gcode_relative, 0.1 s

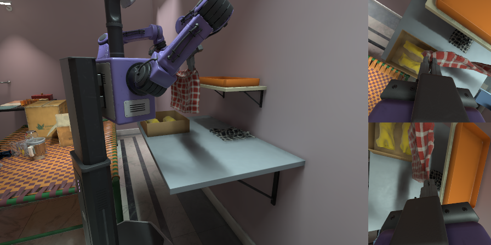R 421 -61 1202, 45 31 -84, 88 0 47, 2. L 430 142 1203, 47 0 -88, 0 -100 0, 10. Base. Camera -297 -865 1191, 62 74 -26, 77 -64 -1

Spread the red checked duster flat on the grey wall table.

T1 G91 G1 X0.0 Y0.0 Z0.0 A0.0 B0.0 C0.0 S1.9
T2 G91 G1 X0.0 Y0.0 Z0.0 A0.0 B0.0 C0.0 S1.1
